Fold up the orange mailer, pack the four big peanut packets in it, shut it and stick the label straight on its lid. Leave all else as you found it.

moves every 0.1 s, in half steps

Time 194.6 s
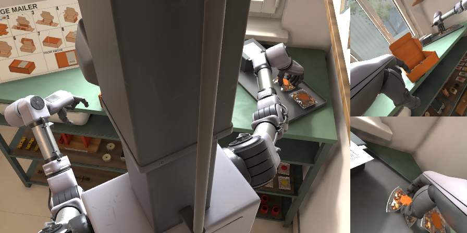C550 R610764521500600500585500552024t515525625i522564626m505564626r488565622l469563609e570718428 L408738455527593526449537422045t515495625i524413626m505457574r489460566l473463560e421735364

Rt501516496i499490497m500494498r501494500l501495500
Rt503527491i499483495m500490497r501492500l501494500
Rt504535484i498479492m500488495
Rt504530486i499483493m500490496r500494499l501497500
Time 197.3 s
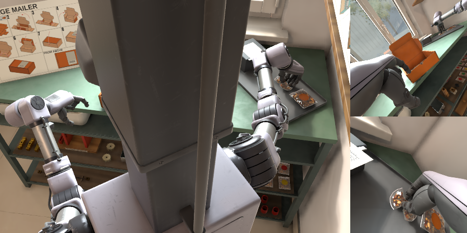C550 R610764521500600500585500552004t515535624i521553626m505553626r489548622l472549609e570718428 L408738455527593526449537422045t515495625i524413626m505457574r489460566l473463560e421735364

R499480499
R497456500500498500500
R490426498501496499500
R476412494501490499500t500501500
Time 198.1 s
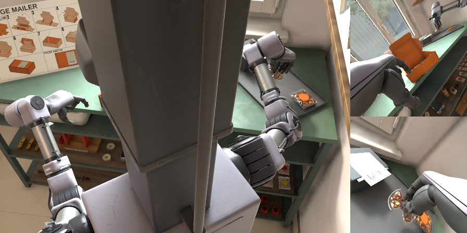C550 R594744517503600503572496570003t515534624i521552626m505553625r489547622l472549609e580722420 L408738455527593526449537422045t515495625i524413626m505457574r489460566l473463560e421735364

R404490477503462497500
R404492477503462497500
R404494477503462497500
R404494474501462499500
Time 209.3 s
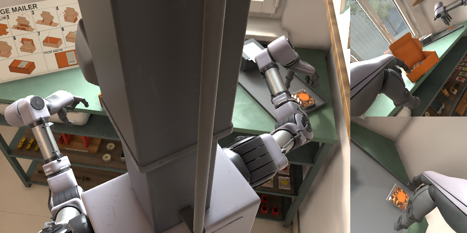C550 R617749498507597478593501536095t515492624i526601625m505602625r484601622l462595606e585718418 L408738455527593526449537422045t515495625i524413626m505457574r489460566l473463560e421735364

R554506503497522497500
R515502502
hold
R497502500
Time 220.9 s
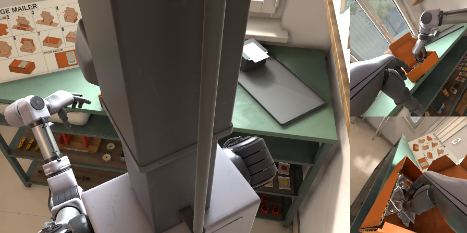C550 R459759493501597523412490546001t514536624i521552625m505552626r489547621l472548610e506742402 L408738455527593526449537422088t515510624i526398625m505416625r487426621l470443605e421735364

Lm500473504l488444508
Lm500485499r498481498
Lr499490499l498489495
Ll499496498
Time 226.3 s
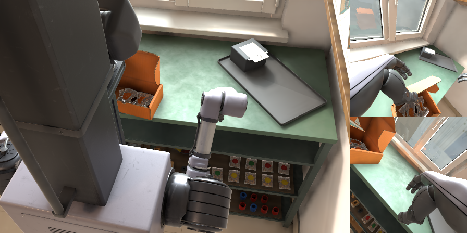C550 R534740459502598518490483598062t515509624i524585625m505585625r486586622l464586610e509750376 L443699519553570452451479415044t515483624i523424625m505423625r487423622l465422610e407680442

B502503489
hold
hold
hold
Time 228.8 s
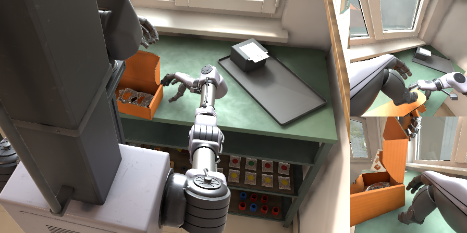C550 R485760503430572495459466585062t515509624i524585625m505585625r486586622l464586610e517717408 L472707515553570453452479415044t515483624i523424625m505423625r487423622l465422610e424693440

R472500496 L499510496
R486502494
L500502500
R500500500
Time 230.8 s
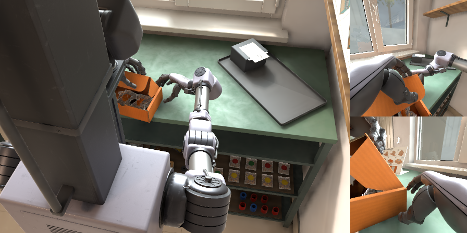C550 R481760501431572496459466585062t515509624i524585625m505585625r486586622l464586610e514722405 L460726484565575487453527416046t515484625i523423625m505422625r486422622l466422610e410746405

L497534484535502488500r500502499
L499534493535500488500
L500534497535500488500t498499499r500501500
L500536500535500488500r500499500
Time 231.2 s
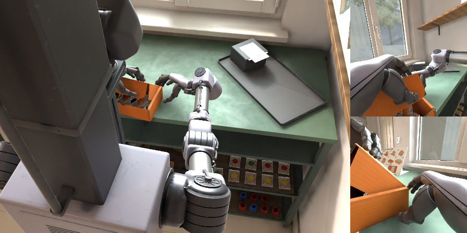C550 R481760501431572496459466585062t515509624i524585625m505585625r486586622l464586610e514722405 L460732482572570506456552427046t515485625i523423625m505423625r487424621l466422610e404753393

L500532503530498489500t498498499r500499501
L501528507526498490500
L501518507516500494500
Lt499498500
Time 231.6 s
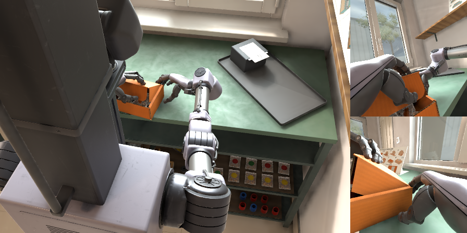C550 R481760501431572496459466585062t515509624i524586625m505585625r486586622l464586610e514722405 L460737482576562518460567437045t515484624i523423625m505423625r487423622l466422610e401756386

hold
hold
Ri500499500
L501504504
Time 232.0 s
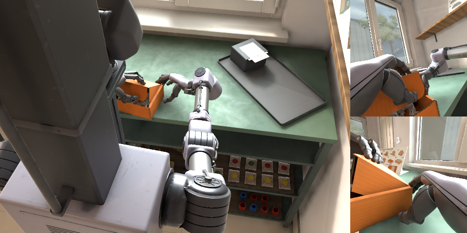C550 R481760501431572496459466585062t515508624i524586625m505585625r486586622l464586610e514722405 L460737483576562518460567438045t515483624i523423625m505423625r487423622l466422610e401756386

L501508504494502503500
L501512504488506505500
L500514503490504504500t498499500
L499516501493502504500
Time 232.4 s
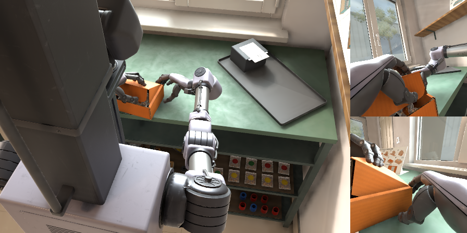C550 R481760501431572496459466585062t515508624i524586625m505585625r486586622l464586610e514722405 L460740483575565512457562434046t515484624i523423625m505422625r486422622l466422610e401755388

Ri500499500 L499520499r500501499
L499518499
Ri500498500 L499518499501500499500
L497516497503500497500m500502499
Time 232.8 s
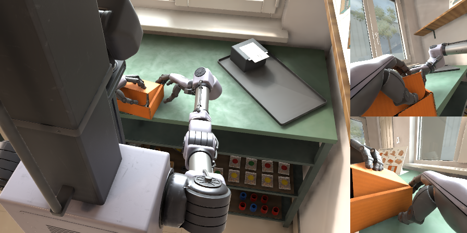C550 R481760501431572496459466585062t515508624i524586625m505585625r486586622l464586610e514722405 L460743482575565512457562435048t515486625i523423625m505422625r486422621l466422610e400755387

Lt499495499r500502500
L499506501
Ri500497500 Lt500494499i500502500r500501500l500501500
Lt501491499i500504500m500502500l501505500
hold
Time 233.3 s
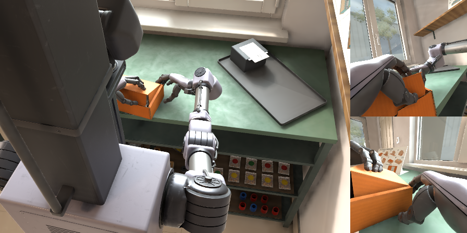C550 R481760501431572496459466585062t515508624i524586625m505585625r486586622l464586610e514722405 L460743482576564512457563435046t515485624i523425625m505422625r486421621l466423610e399756386

L499504501497500503500l500499500
L500504500487500506500m500503500l500499500
L500504500477500507500i500502500r500501500
L499506499480500507500t499494500m500503500l500499500
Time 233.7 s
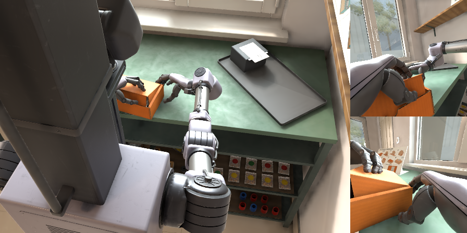C550 R481760501431572496459466585062t515508624i524586625m505585625r486586622l464586610e514722405 L460743482573568506454556431040t516480624i523427625m505424625r486421621l466422610e401755388

Ri500497500 L497510494488500505500t499497500
L498512491491500502500t499499500r500500501
L496512490491500502500l500499500
L498512491t500502500i500497500m500499500
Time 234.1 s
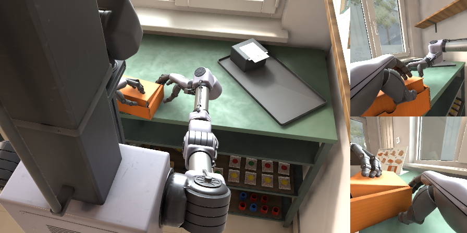C550 R481760501431572496459466585061t515508624i524584625m505585625r486586622l464586610e513722405 L459745480571570501453549427036t515478624i523428625m505426625r486420622l465420610e401755388

L499512493496500501500t500504500m500499500r500506500l501503500
Ri500501500 L498512491496500501500t500505500i500496500m500498500r500505499l501503500
Ri500502500 L499510493496500501500r500506499
Ll500502500
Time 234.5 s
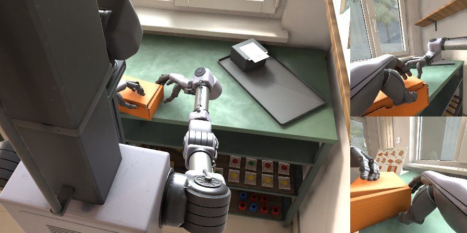C550 R481760501431572496459466585061t515508624i524584625m505585625r486586622l464586610e514722405 L458747479571571500452548426043t515482624i523424625m505424625r486422622l465422609e401755387

Lr500504499
L500500500500500500500l500502500
hold
Lr500503500
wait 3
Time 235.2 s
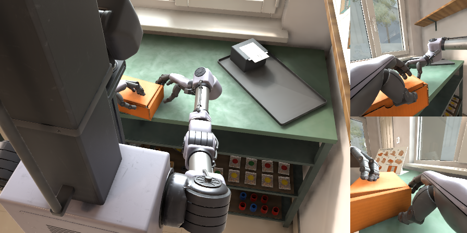C550 R481760501431572496459466585062t515508624i524585625m505585625r486586622l464586610e514722405 L458747479571571500452548426044t515483624i523424625m505424625r487424621l466424609e401755387

Ll500499500
L500504497
L497508494496500501500r500502500
R499502499 L497510494
L497512494496500501500r500502500
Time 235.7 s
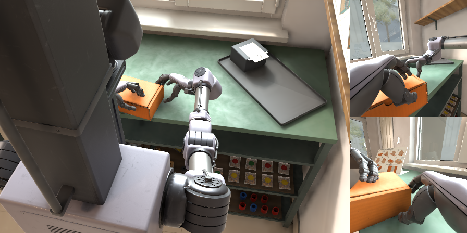C550 R481760501431572496459466585062t515508624i524585625m505585625r486586622l464586610e514722405 L458748478570571499452546425044t515483624i523424625m505424625r487424622l466423609e400756387

L499514496494500503500
L499512496
L500514497496500501500
L500516497
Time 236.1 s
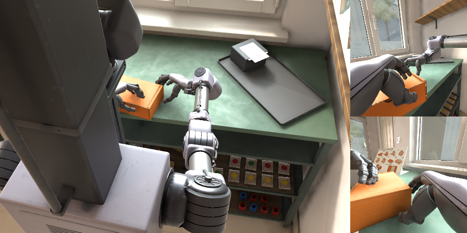C550 R480760501431572496459466585062t515508624i524585625m505585625r486586622l464586610e513722405 L458749478570572498452545425044t515483624i523424625m505424625r487423622l465422609e400756386

hold
L499500499497500500500l500502500
hold
hold
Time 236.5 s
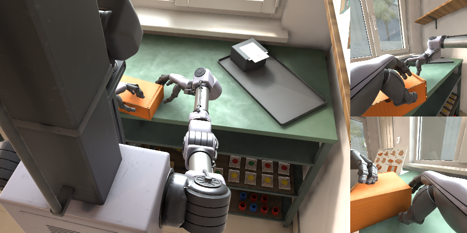C550 R480760501431572496459466585062t515508624i524585625m505585625r486586622l464586610e513722405 L458749477570572498452545425044t515483624i523424625m505424625r487423622l466422609e400756386

hold
L501502499
hold
R506500500500502500500 L501500499
R515498502500506500500 L501494499497500500500
R530494497500508500500 L500490497r500501500
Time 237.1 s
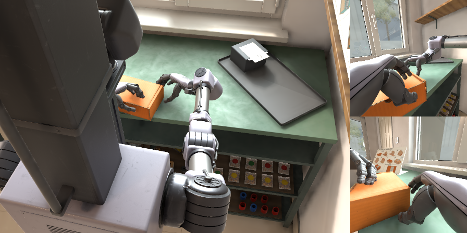C550 R482760502431572497461466585062t515508624i524585625m505585625r486586622l464586610e514723405 L458749477570572497452544424044t515483624i523424625m505424625r487425622l466423609e401756387

R543490491500506500500 L499486499r500499500
R555488486 L497482500
R560486483 L494474500r500498500l500499500
R566480481507502499500 L489466499
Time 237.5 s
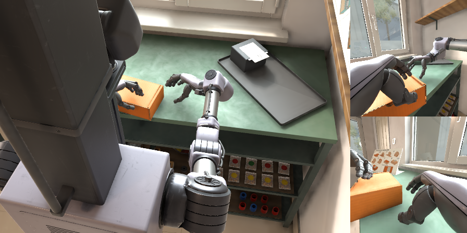C550 R493757499431572499463466586062t515508624i524585625m505585625r486586622l464586610e519728401 L457745477570572497452544424044t515483624i523424625m505424625r487424622l466423609e400755388

R573472477520506498500 L483460499
R579466474530510497500 L482456498
R582464475533512497500 L485456495501502499500
R583462476533510497500 L496458487502504496500
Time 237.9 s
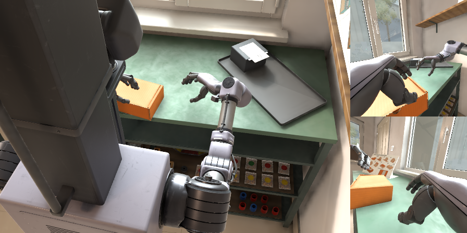C550 R510750494433572518468451581062t515508624i524585625m505585625r486586622l464586610e528737390 L453735477570572497452544425044t515483624i523424625m505424625r487423622l466422609e394753391

R585462478533510497500 L510462478503508494500
R585464478534512496500 L520466474503510492500
R582464477534512496500 L523466471505512490500
R582464477534512499500 L521466470505512490500
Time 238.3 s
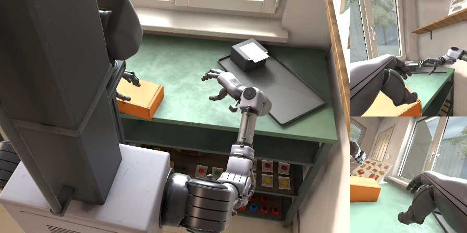C550 R529742489439567541472433568062t515508624i524585625m505585625r486586622l464586610e541741379 L457727471573568494449549429044t515483624i523424625m505424625r487423622l466422609e394753392

R580464479534512499500 L521466473505510493500
R583464479534512496500 L523466471505510493500
R585464478534512496500 L523466471505512490500
R566474484527510497500 L517474480503510492500
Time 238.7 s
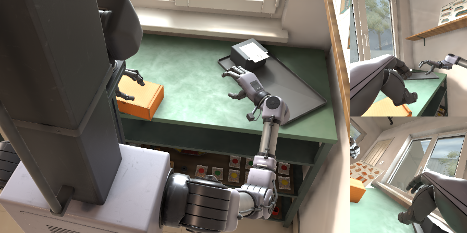C550 R547733485445556562475418552062t515508624i524585625m505585625r486586622l464586610e556740368 L462719464577563490447555435044t515483624i523424625m505424625r487423622l466422609e397753392

R532488493 L508488490
R506498500
R500500503501500501500
hold
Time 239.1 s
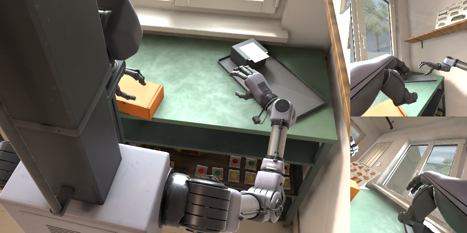C550 R551732484447552566476415547062t515508624i524585625m505585625r486586622l464586610e559739366 L462718463577562489446556437044t515483624i523424625m505424625r487423622l466422609e397753392

hold
L500500500
hold
Rt500498501i500503501m500501501r500499499
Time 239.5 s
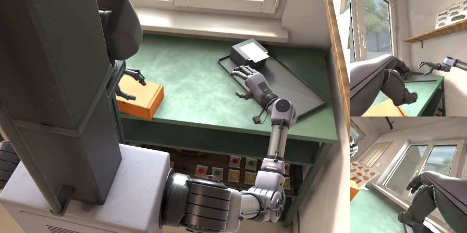C550 R551732484447552566476415547062t515508624i524585625m505585625r486586622l464586610e559739367 L463718463578562489446556437044t515483624i523424625m505424625r487423622l466422609e397753392

Rt500491501i501509501m500507501r501484496l501494500
Rt500485500i502516500m500514501r503461477l507468494
Rt501483498i502515498m500518499r503459458l509453473
Rt501488498i501509499m500514499r502472455l507462456
